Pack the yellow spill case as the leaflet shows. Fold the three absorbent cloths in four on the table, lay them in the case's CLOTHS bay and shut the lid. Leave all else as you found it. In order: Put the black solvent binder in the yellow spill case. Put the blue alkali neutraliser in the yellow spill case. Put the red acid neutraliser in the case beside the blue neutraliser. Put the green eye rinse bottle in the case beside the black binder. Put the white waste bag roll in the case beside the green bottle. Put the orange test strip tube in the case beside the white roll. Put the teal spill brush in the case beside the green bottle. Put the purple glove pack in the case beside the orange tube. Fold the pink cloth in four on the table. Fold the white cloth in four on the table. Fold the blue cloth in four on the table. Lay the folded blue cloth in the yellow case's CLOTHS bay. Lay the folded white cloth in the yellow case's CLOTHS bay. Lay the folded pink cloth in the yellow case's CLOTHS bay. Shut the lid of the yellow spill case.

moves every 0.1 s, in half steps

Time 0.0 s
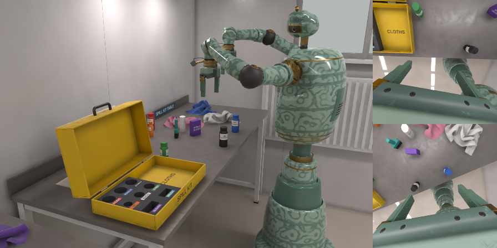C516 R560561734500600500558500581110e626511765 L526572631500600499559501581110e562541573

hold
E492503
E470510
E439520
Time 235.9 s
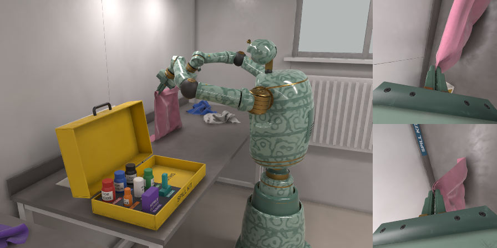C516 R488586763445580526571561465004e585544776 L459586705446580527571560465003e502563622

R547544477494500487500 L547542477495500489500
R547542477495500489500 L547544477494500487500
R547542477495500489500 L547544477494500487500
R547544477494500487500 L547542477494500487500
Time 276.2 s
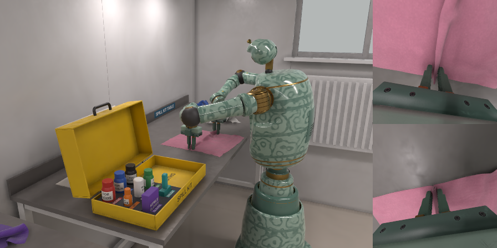C516 R546658738500600500584500446014e590575788 L506658674500600499584500446015e503591603

R501504502500500500497 L503504501502500499497
L503504501500500500497
L502504499500500500497
hold
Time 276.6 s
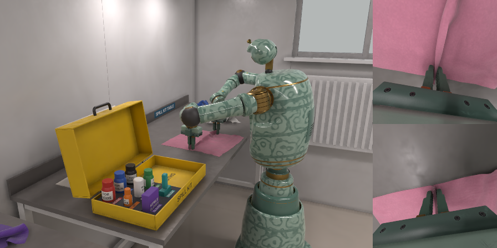C516 R546658738500600500584500446011e590575788 L506658675500600500584500446009e503591603

L500504500500500500503
R500504500500500500497 L500504500500500500497
R503504501500500500506 L502504499500500500497
hold
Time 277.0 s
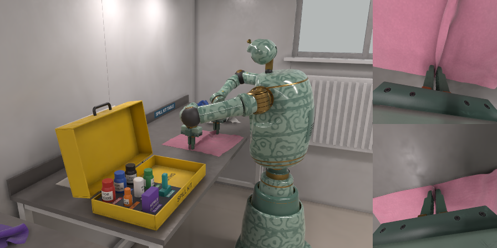C516 R547658738500600500584500446007e590575788 L506658675500600500584500446008e503591603

L502504499
hold
hold
R500504500500500500497 L502504499499500498497
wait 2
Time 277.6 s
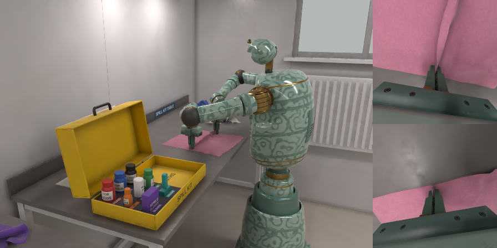C516 R546658738500600500584500446003e590575788 L506658675500600500584500446003e503591603

R503504501500500500504 L500504500500500500504
R503504501500500500495 L500504500500500500495
hold
L503504501
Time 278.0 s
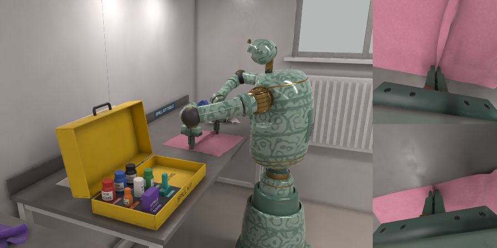C516 R547658738500600500584500446003e590575788 L506658675500600500584500446003e503591603

hold
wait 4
R501492502 L502490499
R501476502 L502476499
R500460500 L500460500
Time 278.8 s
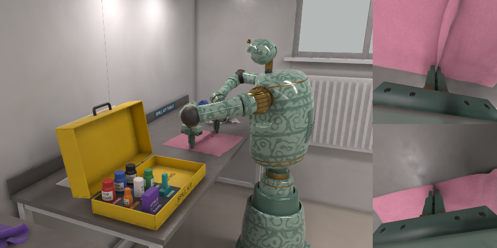C516 R546656738500600500584500446003e591574789 L506656675500600500584500446003e503589603

R496450502 L498450501
R487448506500498500500 L493448504501498502500
R478448511501496502500 L488448508501496502500
R474450515504496503500 L483450511501494502500
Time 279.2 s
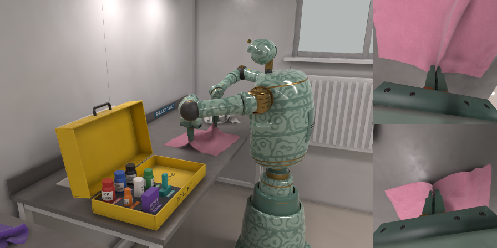C516 R544645740499600500585501448003e592568789 L504645676499600500585501447003e502583603

R470450517504496503500 L480450510504494503500
R468450516502496504500 L480450510504496503500
R468450516502494504500 L478450511502494504500
R467452519502494504500 L480452510502494504500
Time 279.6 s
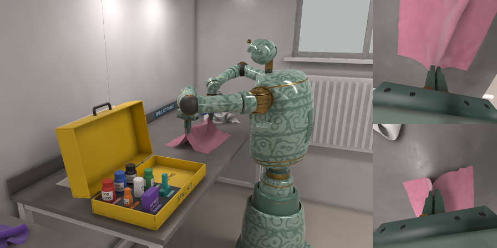C516 R537634743497600502587504451003e592561788 L500634678497600502587504451003e502576604

R467452519502494504500 L480452510502494504500
R468452516504496505500 L478452511502494504500
R468452516504496505500 L477452511503496505500
R465456519503496505500 L473456513503496505500
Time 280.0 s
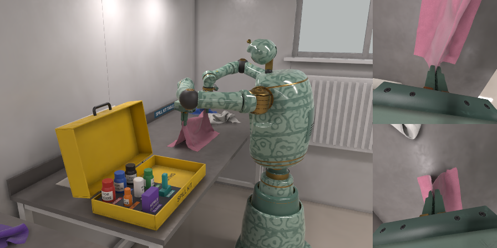C516 R529624747494600504588507454003e591556786 L495624680494600503589507454003e502570606

R460460519503496505500 L468460516503496505500
R455466522504496509500 L462466518504498509500
R451470524506498513500 L457470521505498511500
R451472524506500513500 L453472523506500513500
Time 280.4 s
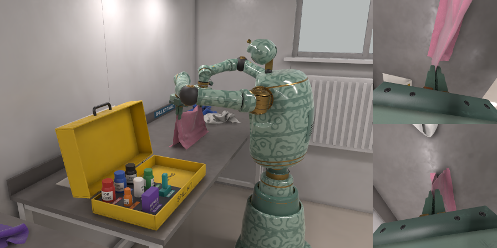C516 R520616752488599506589513456003e589553783 L486616684488599506589513456003e502567609

R450476525506500513500 L450474525506500513500
R446476526506500513500 L445476525507500514500
R446476526506500513500 L445478525507500514500
R449476527506500513500 L448478526506500513500
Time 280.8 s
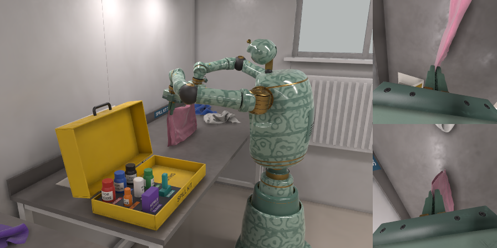C516 R508611758480597510587523457003e586552780 L475611690479597510587523457003e501567614

R450478525506500513500 L451478526506500513500
R455480522506500513500 L456480524506500513500
R462482518505500511500 L462482518505500511500
R471484514504500509500 L470486512504500509500
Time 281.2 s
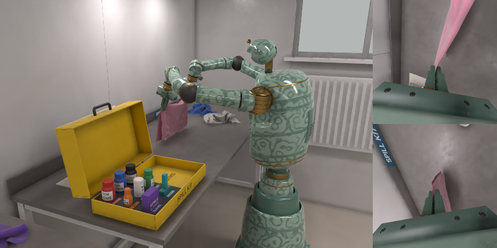C516 R498607763472595514585531458003e582552777 L465607695472595514585531458003e502567619

R480490510 L480490510
R489494505502500504500 L489494505502500504500
hold
hold
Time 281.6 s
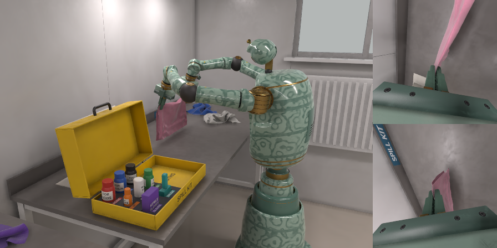C516 R495606764470594515584534458003e581552776 L462606696470594515584534458003e502567621

hold
hold
hold
hold
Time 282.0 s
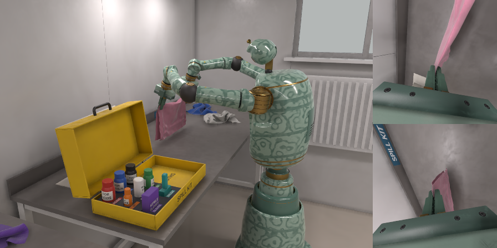C516 R495606764469594515584534458003e581552776 L462606696469594515584534458003e502567620

hold
hold
hold
hold
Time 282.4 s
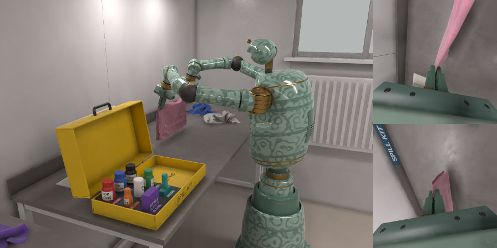C516 R495606764469594515584534458003e581552777 L462606696470594515584534458003e502567620

hold
hold
hold
hold
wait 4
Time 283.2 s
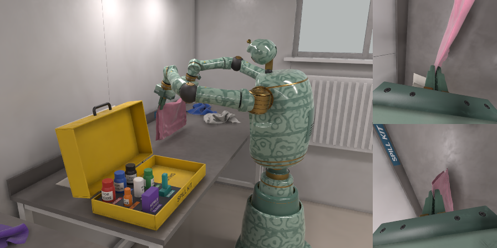C516 R495606764469594515584534458003e581552777 L462606696470594515584534458003e502567620

R509508496 L509508496
R516518492 L516518492
R521526488 L522528489
R526532485 L527532487
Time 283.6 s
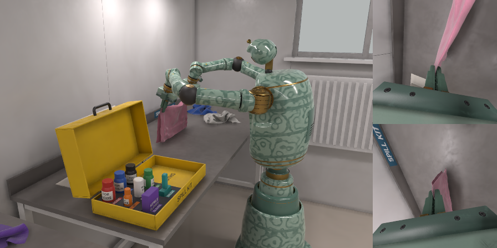C516 R498610762469594515584534458003e583553778 L465610695469594515584534459003e501569618

R531536485 L531536485
R534538483501500502500 L532538484501500502500
R536538482502500504500 L534538483502500504500
R536536482502500504500 L536538482503500505500
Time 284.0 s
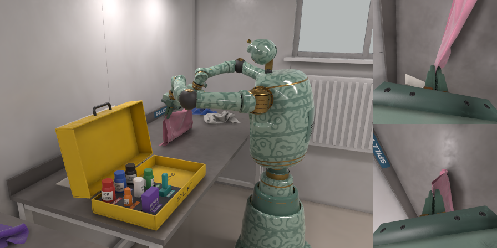C516 R506619759468593516584536459003e586556782 L472619691467593516584536459003e501573612

R536534482503500505500 L536536482503500505500
R536534482503500505500 L536536482503500505500
R536534482503500505500 L536534482503500505500
R536536482503500505500 L536534482503500505500
